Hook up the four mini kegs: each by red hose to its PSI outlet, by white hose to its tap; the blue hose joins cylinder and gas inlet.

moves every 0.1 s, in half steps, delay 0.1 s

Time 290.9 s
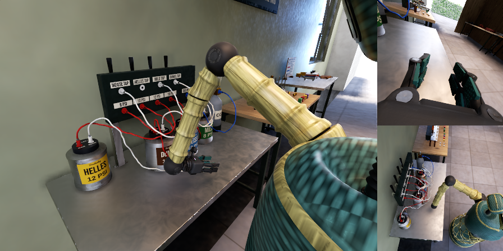C523 R531642448583531545548500412056e533512418

R454530541500530500500e484564529
R471526525501514502500e488542516
R487514509e495520507
R496504502e496508500
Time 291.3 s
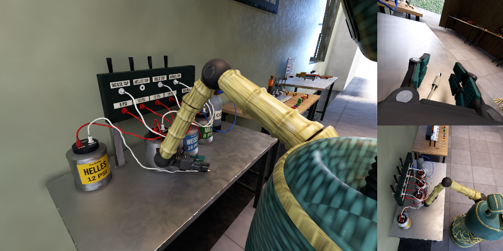C523 R523648456591531528530500405056e530525425

hold
hold
R499500498500500500500
hold
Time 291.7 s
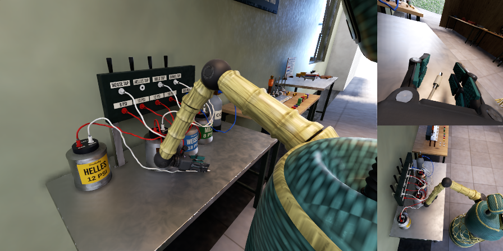C523 R523648457590531529531500405056e530526425

hold
R501506497500500500467
R499514494500502500500
R498520496
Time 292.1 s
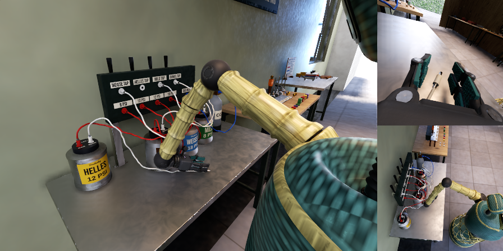C523 R523649456590531529530500405042e530526425

R499522498
R501522497
R499518498500500500506
R500510500
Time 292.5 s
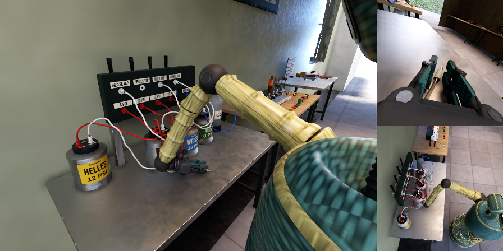C523 R523654455591531528530500404024e528530426

hold
hold
hold
hold
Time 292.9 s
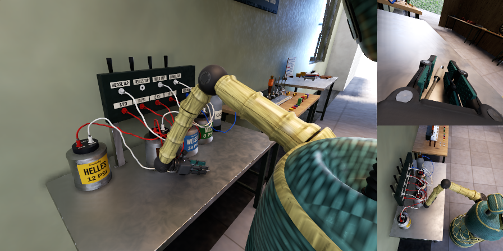C523 R523654456591531528530500404029e527531426

hold
R500504500500500500490
R500504500500500500490
R501504502499500503490
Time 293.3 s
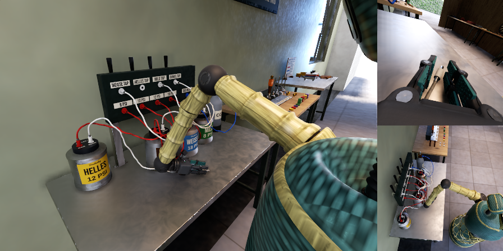C523 R522654456591530528529500404022e527531426

R503504501499500503491
R502504499500500500490
R502504499500500500490
hold
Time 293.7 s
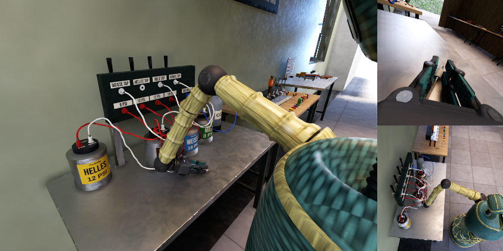C523 R522654456591530528529500404019e527531426

hold
hold
R501504502500500500492
R501504502500500500493
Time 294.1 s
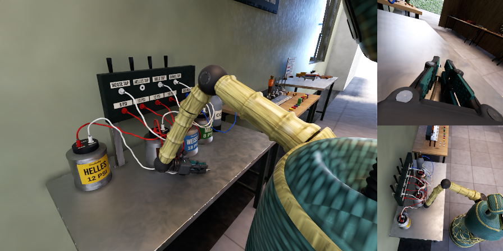C523 R522654455591531528529500404014e527531426

R501504502498500501493e507502508
Re507502508
hold
hold
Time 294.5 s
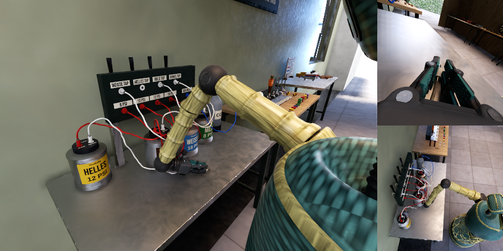C523 R522654456591531528529499404014e528531427

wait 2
R502494499501498502500
R503482494501496502500
R513466474500486500500
R522456453500472500500e507438467
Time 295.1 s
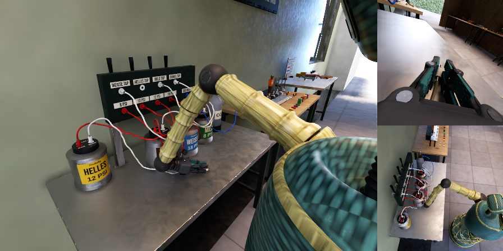C523 R523653455590531529531500405014e528529426

R533458427500458500500e502426451
R542460411499448498500e495422437
R537448413494450497500e500420434
R522432428490462494500e519418444
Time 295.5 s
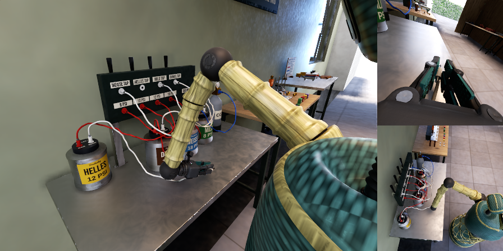C523 R529644441578531554557500418014e528513415

R505408456484476491500e550410459
R490388478479486487500e577406469
R479374491476494486500e591406475
R477368495478494485500e593414474
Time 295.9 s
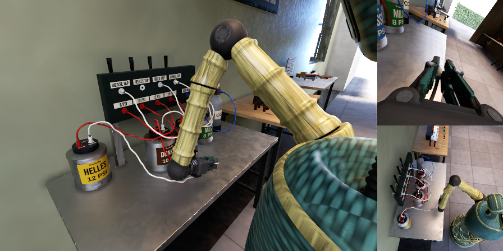C523 R531625430566534567574487433014e537494405

R474366498481492486500e591422470
R475366500483488486500e589430467
R473366501488484486500e586436462
R472364499490480485500e583440456
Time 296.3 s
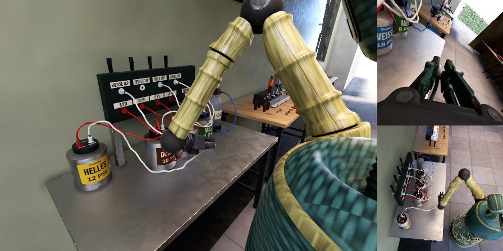C523 R526597429565538566576470442014e558476398

R472366499494474485500e581446453
R471368502497470486500e581452456
R462384510499464487500e569464464
R449402524503458485500e554474474
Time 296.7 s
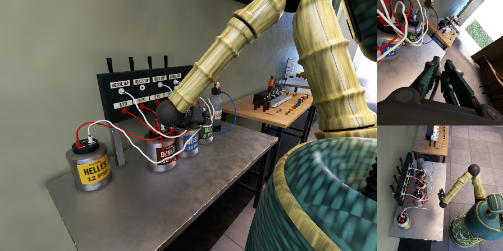C523 R520568429555536575582459459014e576464389

R431434545504452482500e531490494
R412460564505448481500e512504514
R399484578508442482500e502514529
R393496587508436482500e504518541
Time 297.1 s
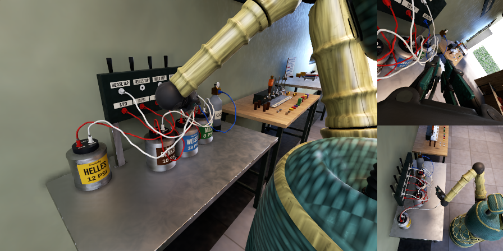C523 R507553438531529590585449487014e583462387

R391498588509432479500e515522551
R390500586509428479500e526526559
R388502587509426479500e535530567
R390500586510426476500e539536574
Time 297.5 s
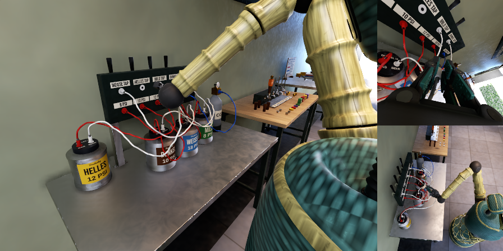C523 R484552456490521597574436522014e585466396

R393502587509436479500e525542575
R398502584507450484500e505546568
R409502575504468491500e481542552
R426502564503482496500e465534535
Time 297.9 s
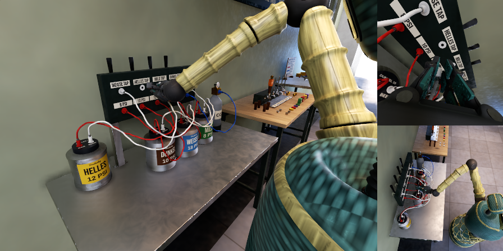C523 R461552474451520585548425546014e589474410

R448500547e467524523
R468500529500498500500e477516513
R487500514
hold
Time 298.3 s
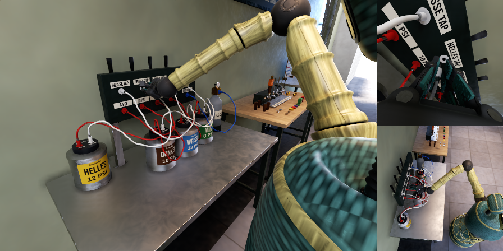C523 R449552485445521581543424548014e583479415

R501502502
hold
hold
hold
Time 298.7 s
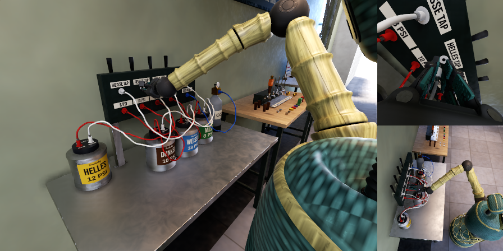C523 R449552485445521581543424548014e582480415

hold
R492496511
R484492520
R481490524
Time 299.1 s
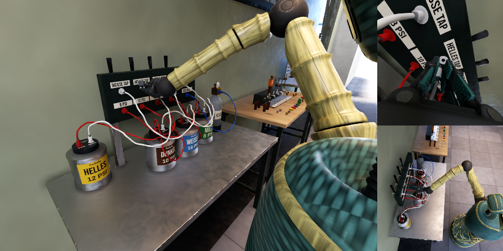C523 R448551487445521581543424549014e582480415

R483490523
R487492518e490508508
R488496511e492508507
R490498508e491506505
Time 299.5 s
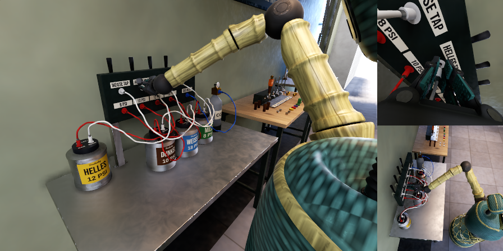C523 R445550492445521581543424549014e579481416

R491500505
R492500507
R490500508
hold
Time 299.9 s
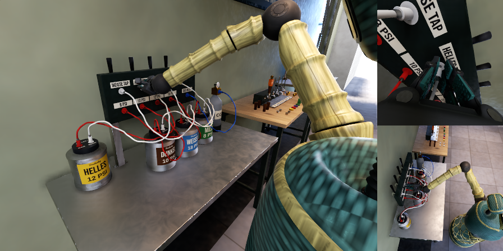C523 R443550493445521581543424548014e577482417

R495500503
hold
hold
R492500507
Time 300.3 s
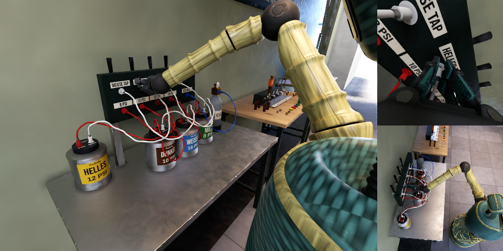C523 R442550494445521581543424548014e576482417

R486502512501498502500
R482502517
R481504520501496502500
R480504522
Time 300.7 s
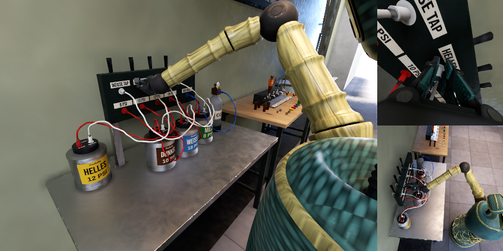C523 R441550495445520581543424548014e575483417

R483504519504496503500
R481504520
hold
hold
R489502513501496502500e506512515
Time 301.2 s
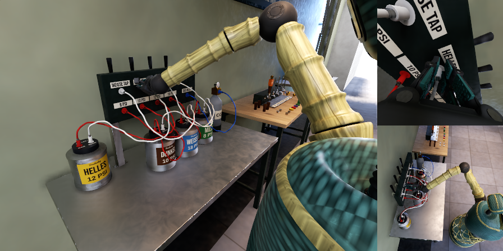C523 R441550495445520581543424548014e574484417

R496502505500498500500e508506510
R498500501500500500500
R501500497
hold
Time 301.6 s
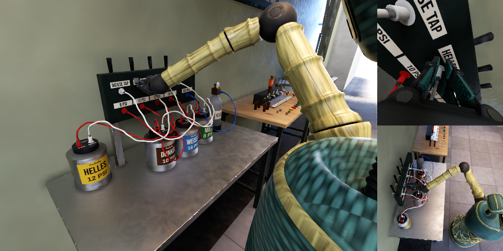C523 R441550495445520581543424548014e575483418

R501500497500500500517
hold
hold
hold
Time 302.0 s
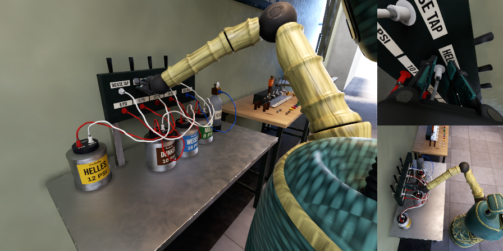C523 R441550495445520581543424548032e575483418

R501498497
R503496489
R509490479
R521482459
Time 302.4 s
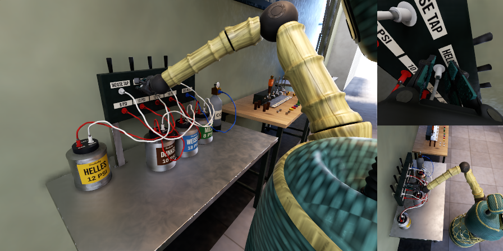C523 R441550493445520581543424548032e576483417

R532476441e534468474
R548472426e551462467
R562468418e562456459
R576466410e576452451
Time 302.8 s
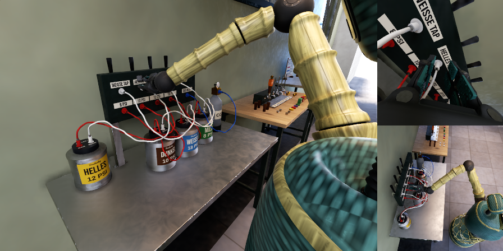C523 R450545480445520581543424548032e583476412

R584464408500500500538e584452449
R588466408e589456446
R588466410e593464449
R582468416e601492488
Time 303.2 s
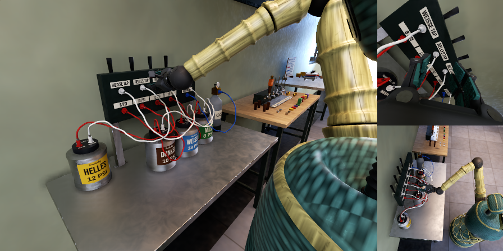C523 R467537460445519581543424548067e600467401

R571472426e603522530
R553482450e581534547
R532488471e552530540
R512492484e524518523
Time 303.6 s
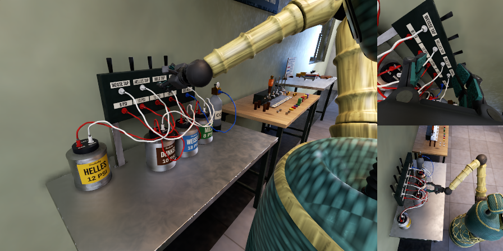C523 R481532447445520581543424548070e620469403

Re508508510
R499500498
R500500500
hold
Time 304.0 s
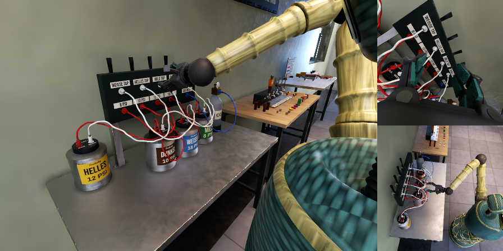C523 R482531445445520581543424548070e624471406

hold
hold
hold
hold
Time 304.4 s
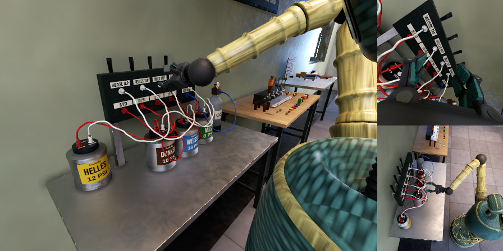C523 R482531445445520581543424548069e624471406

hold
hold
hold
hold
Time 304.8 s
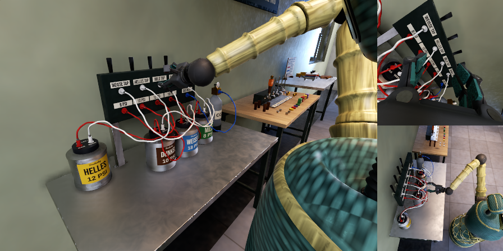C523 R482531445445520581543424548069e624471406

done
